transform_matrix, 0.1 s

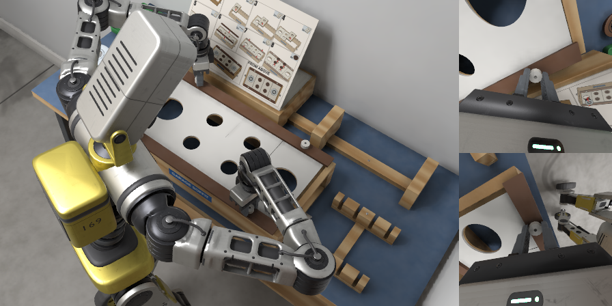R 317 -153 975, 0 0 -100, -99 -15 0, 25. L 446 316 975, 0 0 -100, 38 93 0, 23. Base. Camera -150 -693 2208, 34 47 -81, 84 -55 3
right matrix: 0.150 -0.989 0.001 0.317 -0.989 -0.150 0.001 -0.153 -0.001 -0.001 -1.000 0.975; gripper: 0.025
left matrix: -0.927 0.375 0.001 0.446 0.375 0.927 0.000 0.316 -0.001 0.000 -1.000 0.975; gripper: 0.023
base: 0.000 0.000 0.000

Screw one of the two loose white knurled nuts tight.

right matrix: 0.303 -0.953 0.001 0.317 -0.953 -0.303 0.002 -0.153 -0.001 -0.001 -1.000 0.975; gripper: 0.036
left matrix: -0.974 0.225 0.001 0.446 0.225 0.974 0.000 0.316 -0.001 0.000 -1.000 0.975; gripper: 0.036
